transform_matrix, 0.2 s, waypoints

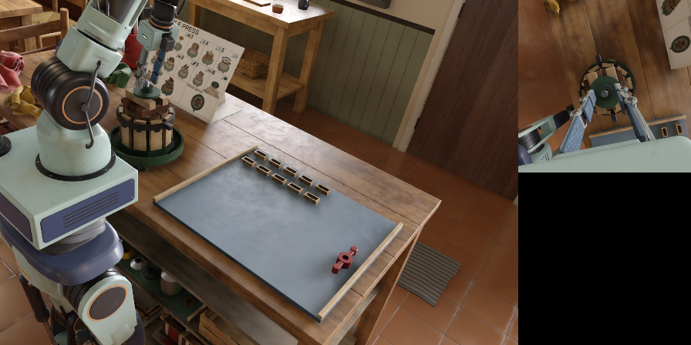R 434 275 257, -1 27 -96, 100 1 0, 44. Base. Camera -375 -702 830, 69 45 -56, 63 -77 15
matrix: -0.008 1.000 -0.007 0.434 0.963 0.010 0.269 0.275 0.269 -0.004 -0.963 0.257; gripper: 0.044
base: 0.000 0.000 0.000

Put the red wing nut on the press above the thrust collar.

matrix: -0.011 1.000 0.000 0.433 0.966 0.010 0.257 0.268 0.257 0.002 -0.967 0.288
